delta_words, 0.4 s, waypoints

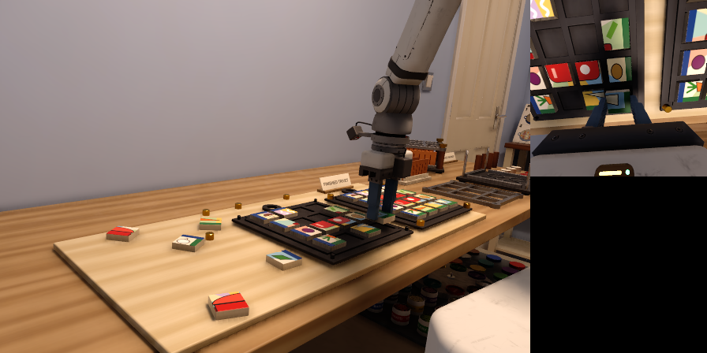R 241 231 796, -1 100 0, 74 0 67, 41. Base. Camera 292, 1 21 98, 100 -6 0

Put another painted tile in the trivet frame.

R right 6 down 16 away 6 tipaway 1 ccw 1 close 9
